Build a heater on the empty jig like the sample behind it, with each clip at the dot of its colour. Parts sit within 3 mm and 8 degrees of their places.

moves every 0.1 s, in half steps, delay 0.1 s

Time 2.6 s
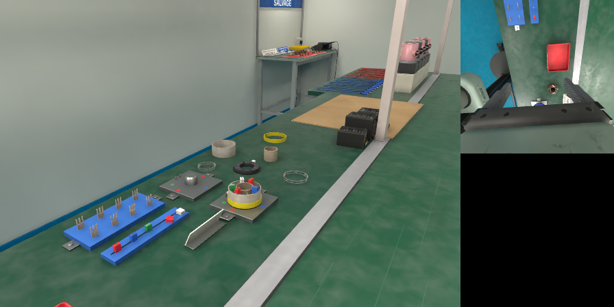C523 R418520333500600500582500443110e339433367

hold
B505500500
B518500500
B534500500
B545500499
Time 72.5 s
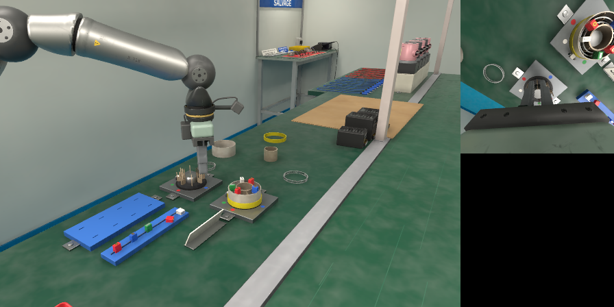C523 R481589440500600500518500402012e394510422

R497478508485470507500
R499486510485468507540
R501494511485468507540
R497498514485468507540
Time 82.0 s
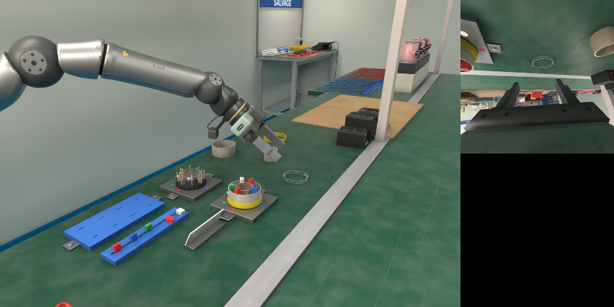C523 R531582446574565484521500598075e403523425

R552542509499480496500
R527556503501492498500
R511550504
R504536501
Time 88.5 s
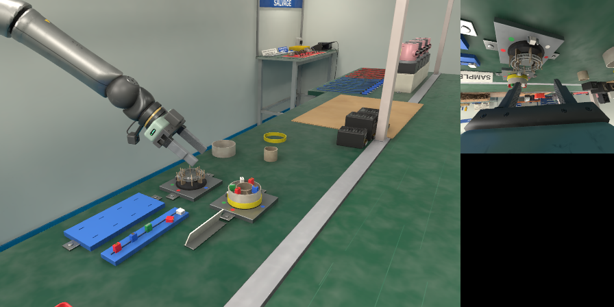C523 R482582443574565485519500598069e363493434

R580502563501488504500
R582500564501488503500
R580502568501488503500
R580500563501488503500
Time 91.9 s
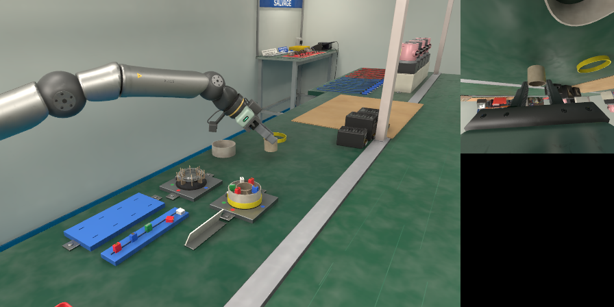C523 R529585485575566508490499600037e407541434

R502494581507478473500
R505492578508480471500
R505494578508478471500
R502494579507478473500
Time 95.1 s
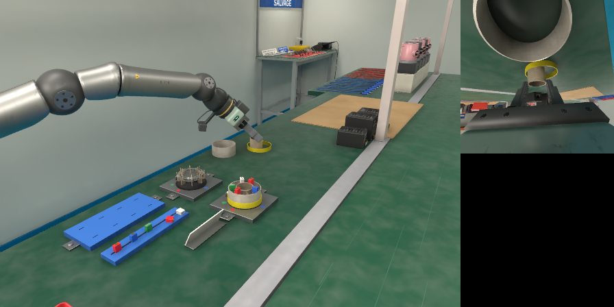C523 R519590499569571516477500597037e405541437

R500502500
hold
R500498500
R502482501
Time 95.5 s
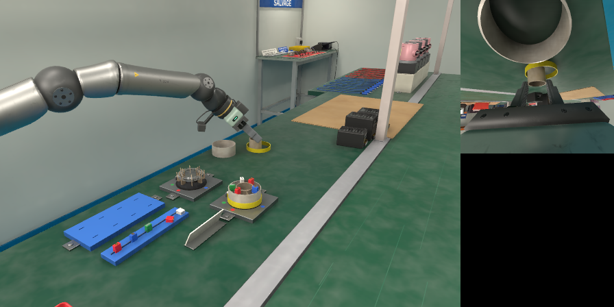C523 R519590499569571516478500597037e405539437

R500462500
R493442489500502500500
R481432475501504498500
R466450452499510496500
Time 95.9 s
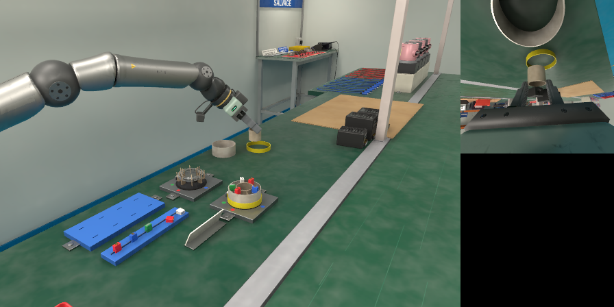C523 R518581497569570515479500598037e404536436

R453478435500514494500
R444494422501518492500
R439498413499520491500
R436500410498520493500
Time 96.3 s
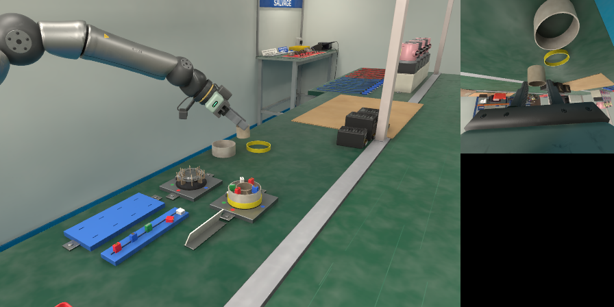C523 R507576482575566507490501599037e392513432

R434500408500520494500
R434500408500520494500
R434500410498520493500e419460521
R434500410498520493500
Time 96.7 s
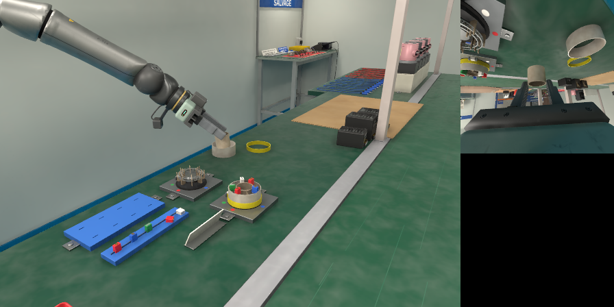C523 R492575462579562496505501600037e374498432

R435500412499520491500
R441502418498518493500
R448504431498516493500
R464512450498512495500
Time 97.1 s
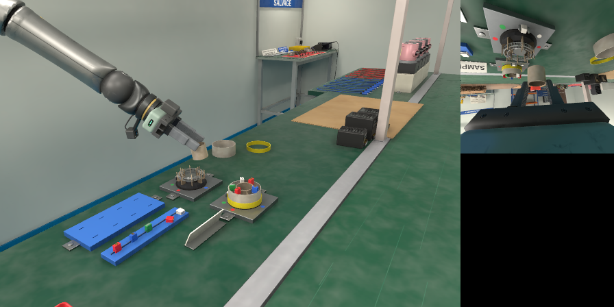C523 R478575443581557485518500598037e358492437

R481524476
R494522492
R498510499
R500502500500502500500
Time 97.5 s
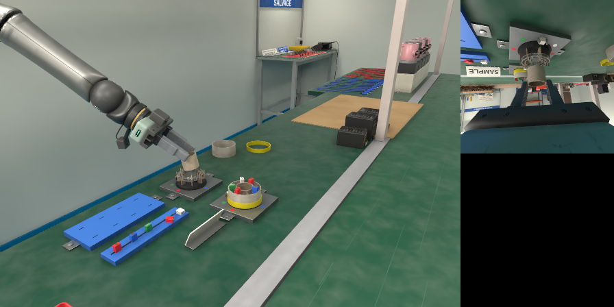C523 R474579438581556482522500598037e353494444

R500500500
hold
hold
R500504500
R500508500
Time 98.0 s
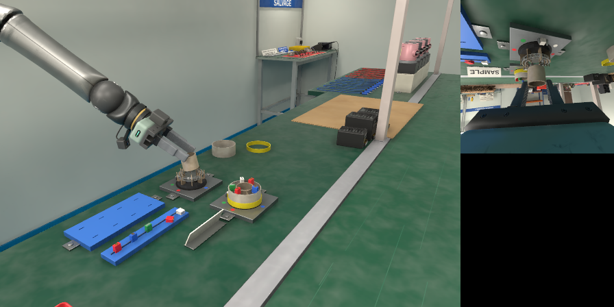C523 R474579438581556481523500597037e353494444

R500510500
R500508500
hold
R497502501
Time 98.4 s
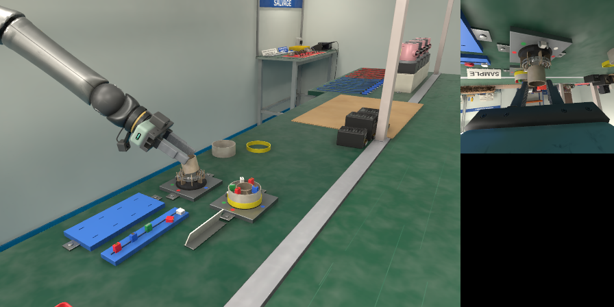C523 R474581438581556481523500597037e353496446

R496502501
hold
R500502500501500504500
R502502501503500510500
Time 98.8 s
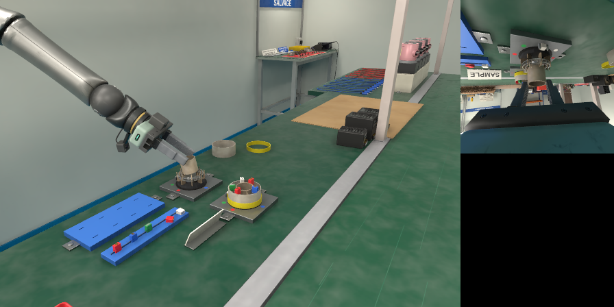C523 R474581438581556481523500597037e352496446

R503502497504500512500
R503504499502500513500
R504506499502500513500
R504508499504498512500
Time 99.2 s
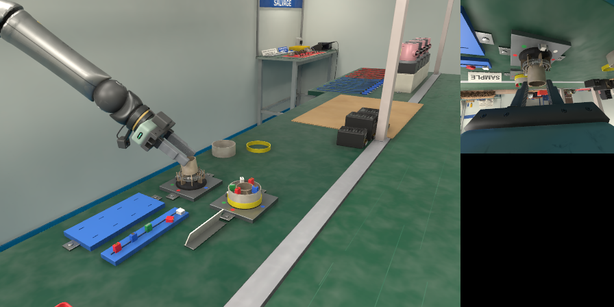C523 R474582438576563482523501597037e358491436

R504510499504498512500
R504510499502500513500
R504512499501500511500
R502518501502500505500
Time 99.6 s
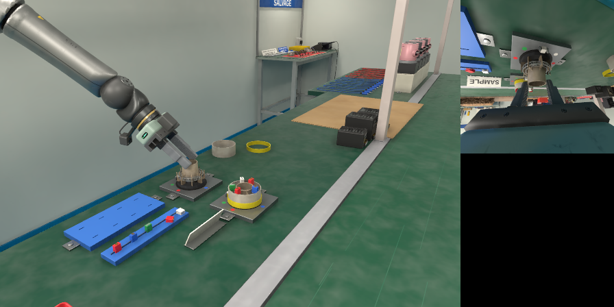C523 R475584438569570484522501597037e364490428

R500522500
R500520500500500500497
R500512500
R500506500
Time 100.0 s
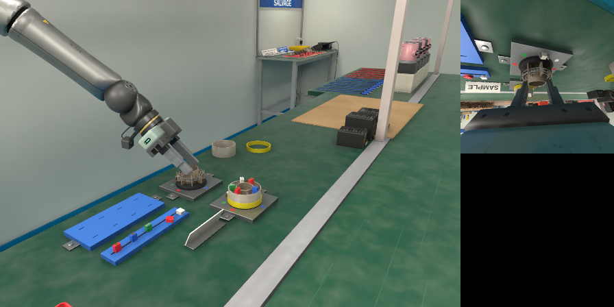C523 R475588438568572484522500597037e366491429

hold
hold
hold
hold
R500500500500500500507
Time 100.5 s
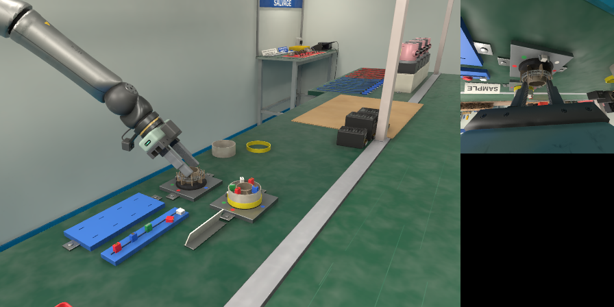C523 R475589438568572484522500598037e366491429

hold
hold
hold
R500496500
R500486500
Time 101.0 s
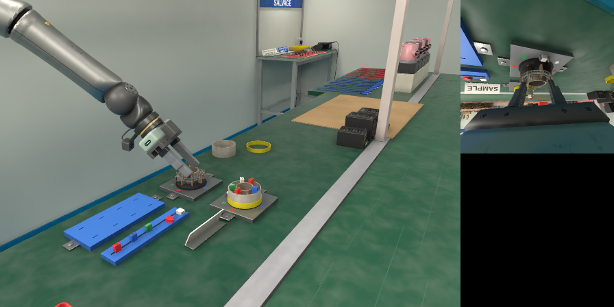C523 R475589438568572484522500598044e366491429

R501476503
R506470519501500503500
R512470540502500507500
R520484566502500511500
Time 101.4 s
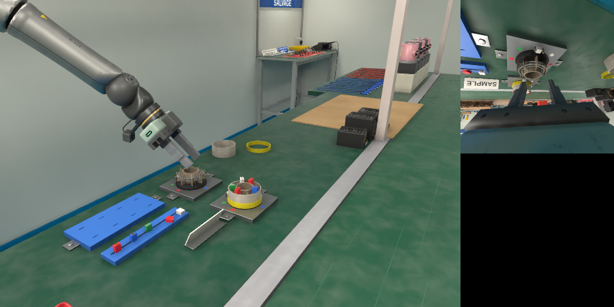C523 R476583441567573485522500597044e366490426

R527498588503500516537
R532506598502500518500
R532504598505498516500
R529502599505498516500
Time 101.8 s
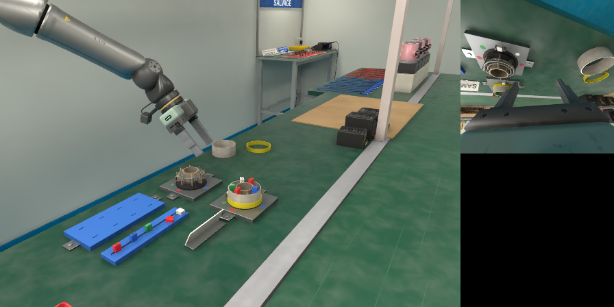C523 R483583460558581486522501597081e375496427

R530502597503500516500
R532502598503500516500
R531504593506500515500
R525512576504498512500
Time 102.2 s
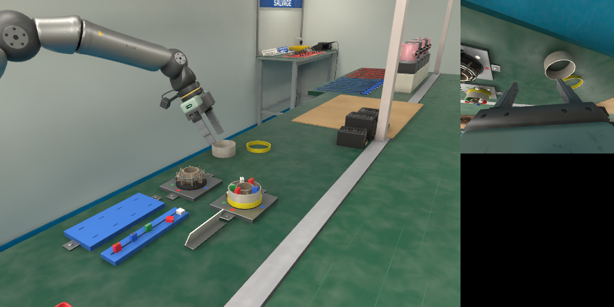C523 R489583481546588489522501598081e388511435

R518522559503498510500
R512526534
R506526513
hold
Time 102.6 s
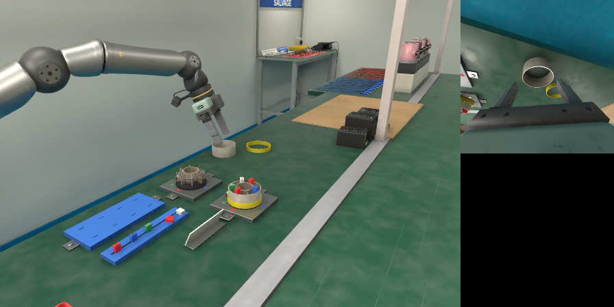C523 R493589492541591491521500598081e397529442

R502504501
hold
hold
R500510500
R500522500
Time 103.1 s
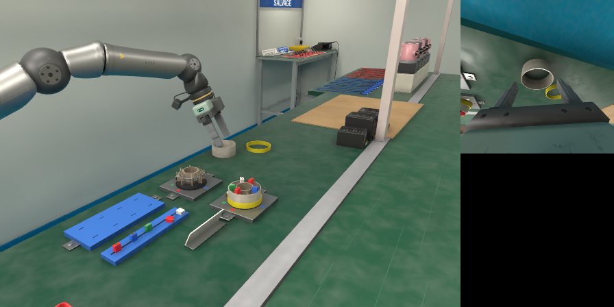C523 R493590492541591491521500598081e397530442

R500526500
R500520500
R499512502
R499506502
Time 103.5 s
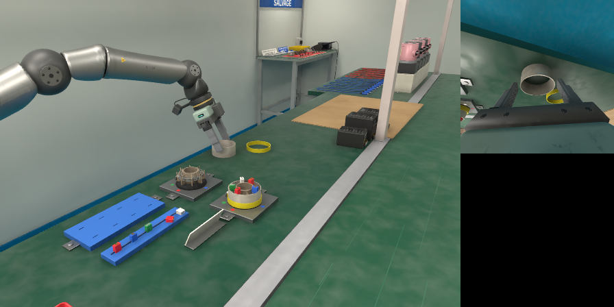C523 R493594492542591491521500598081e397531443

R500502500
hold
R500500500500500500488
hold
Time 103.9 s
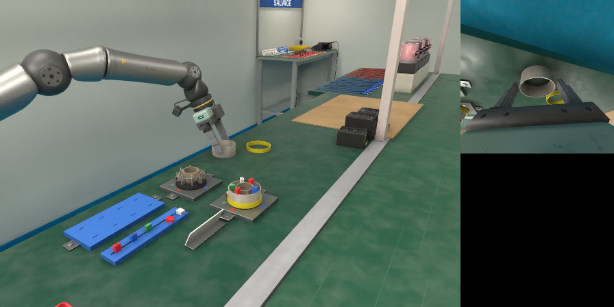C523 R493595492542590491521500598081e397531443

hold
hold
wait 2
R500480500
R501458498
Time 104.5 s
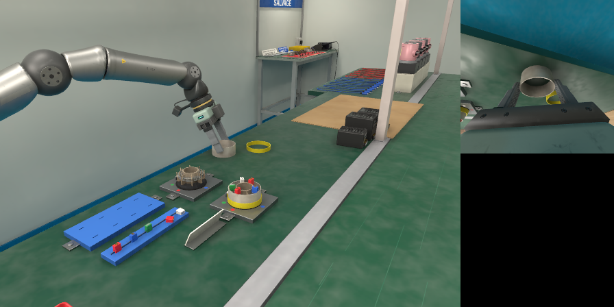C523 R493595492542590491521500598071e397531443

R497434490
R493424478
R483440452499500496500
R474472428498500493500
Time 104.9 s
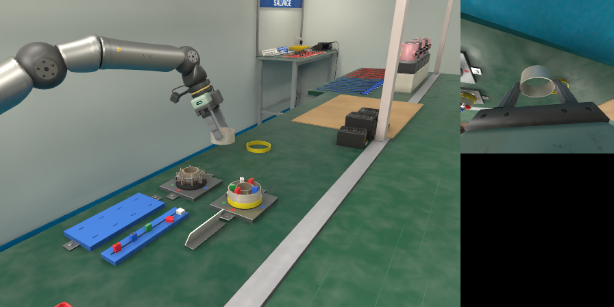C523 R492582490542590491521500598071e396525441

R467488412497500490500
R463496405497502490500
R462498400499502491500
R462500400499500491500
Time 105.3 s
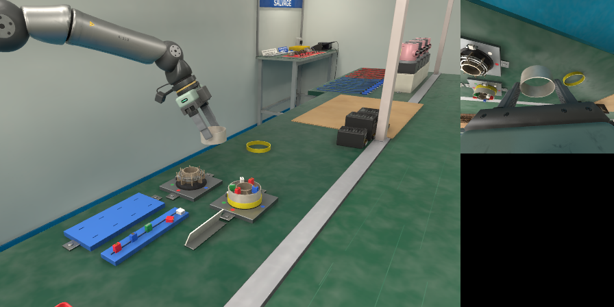C523 R485578472548587489522500598071e384504429

R462500402497500490500
R463500405497500490500
R467504412496500492500
R473506425498502495500
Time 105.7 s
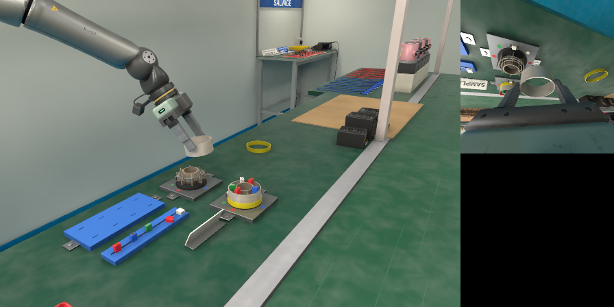C523 R477578450555583488522499598071e372490419

R483514452499502496500
R491522476
R496520492
hold
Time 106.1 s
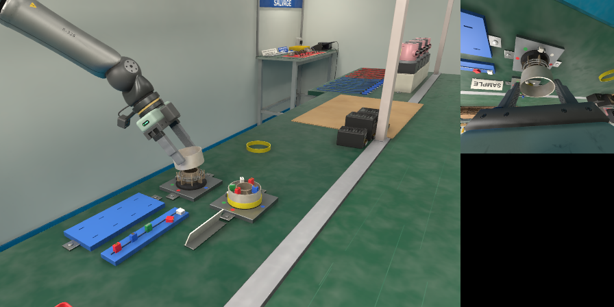C523 R472581439558581487522499598071e367487416

hold
R500506500
R499512502498500499500
R499510502
